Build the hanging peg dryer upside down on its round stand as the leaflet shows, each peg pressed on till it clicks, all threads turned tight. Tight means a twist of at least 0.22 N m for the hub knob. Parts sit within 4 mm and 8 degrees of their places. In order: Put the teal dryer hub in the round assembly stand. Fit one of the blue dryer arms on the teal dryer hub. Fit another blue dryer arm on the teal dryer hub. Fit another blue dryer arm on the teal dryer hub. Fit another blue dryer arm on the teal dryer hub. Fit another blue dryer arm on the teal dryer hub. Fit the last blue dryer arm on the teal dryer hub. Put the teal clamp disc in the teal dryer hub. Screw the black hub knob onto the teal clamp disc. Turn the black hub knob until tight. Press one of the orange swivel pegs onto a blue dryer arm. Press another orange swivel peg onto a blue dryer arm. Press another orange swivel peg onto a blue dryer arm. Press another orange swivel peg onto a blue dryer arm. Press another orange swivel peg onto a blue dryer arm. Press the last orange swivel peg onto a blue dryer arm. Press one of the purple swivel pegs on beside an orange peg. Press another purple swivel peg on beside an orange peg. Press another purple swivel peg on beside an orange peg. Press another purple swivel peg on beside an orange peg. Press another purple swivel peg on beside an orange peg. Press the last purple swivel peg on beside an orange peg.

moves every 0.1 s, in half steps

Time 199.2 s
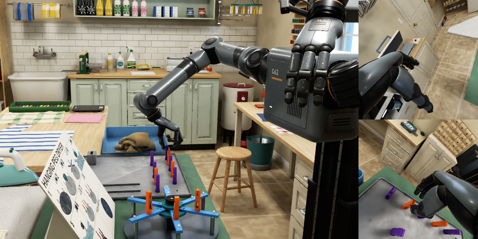C514 R490630650501600502599499513027t517525624i525569625m506569624r487540567e534532660 L555532428501600500546500589096t517513622i529394623m506393625r482393621e656501458

R500508500t500501500i500499500m500499500
R500518500t500508498i500497499m500497499r500500499
R500532502t500502500i500498500m500498500r500501500
R500542500t500504499i500498500r500501500
R500530500t501512497i500494499m500495499r500500498
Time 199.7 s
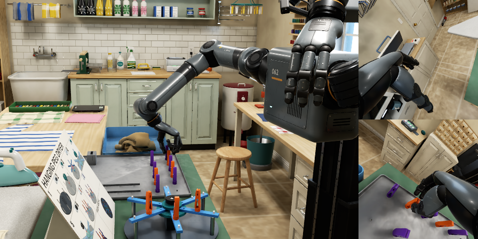C514 R490637650501600502599499513021t517529623i525566624m506567624r487541566e532535659 L555532428501600500546500589096t517513622i529394623m506393625r482393621e656501458

R500510500t500499500i500501500m500500501r500499500
Rt501506499i500497499m500496499r500500499
Rt499494502i500501501m500501501r500500502
Rt500499501m500499500r500500501
Rt499495502i500501501m500501501
